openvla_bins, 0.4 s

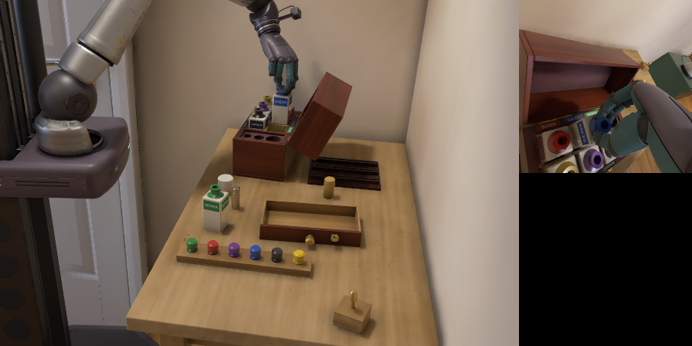R 61 -220 1479, -5 91 42, 53 38 -76, 15, tips 15 30 124, 24 60 125, 6 60 126, -10 42 56, -22 41 51. Base. Camera 667, 3 -89 -45

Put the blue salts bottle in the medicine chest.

128 135 132 128 128 128 0 128 128 128 128 128 128 128 128 128 128 128 128 128 128 128 128 128 128
